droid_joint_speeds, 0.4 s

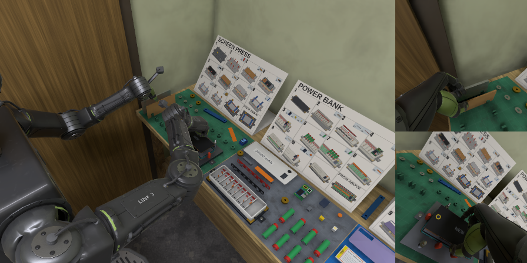R joints 71 -3 -86 58 34 -69 72, 612 71 63, 3 0 -100, 100 -5 3, 45, tips 15 5 124, 15 87 125, 6 45 66, -10 41 59, -22 40 54. L joints 36 23 -22 87 -10 -97 106, 603 349 103, 47 -2 -88, -5 -100 0, 15, tips 15 -32 125, 24 -62 125, 6 -62 125, -10 -40 66, -21 -39 59. Torso joints 459. Base. Camera 116 -487 862, 47 52 -72, 75 -66 1

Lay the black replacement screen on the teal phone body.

[-0.02, 0.01, 0.01, -0.02, 0.01, 0.03, -0.01, 0.69, 0.000, 0.000, 0.000, 0.000, 0.000, 0.000, 0.000, 0.000, 0.000, 0.000, 0.000, 0.000, 0.000, 0.000, 0.000, -0.01, -0.01, 0.00, -0.04, -0.01, 0.04, 0.02, 0.84, 0.000, 0.000, 0.000, 0.000, 0.000, 0.000, 0.000, 0.000, 0.000, 0.000, 0.000, 0.000, 0.000, 0.000, 0.000, 0.000, 0.000, 0.000, 0.000]
